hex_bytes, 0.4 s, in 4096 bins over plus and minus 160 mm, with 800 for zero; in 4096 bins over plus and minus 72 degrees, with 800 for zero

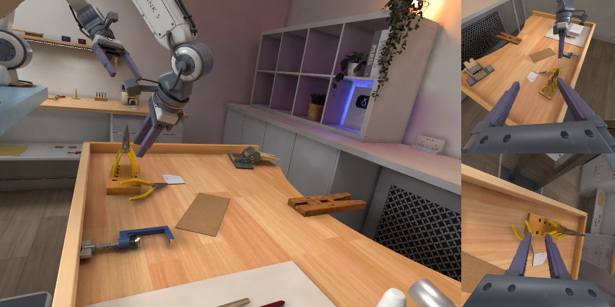R -190 182 605, -47 82 32, -39 -52 76, 29. L -314 34 836, 64 63 -45, -54 -5 -84, 80. Camera 321, 4 27 96, 99 -14 0

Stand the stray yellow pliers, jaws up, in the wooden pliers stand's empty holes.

7697C08558C2897BCCA33800800800800800800000
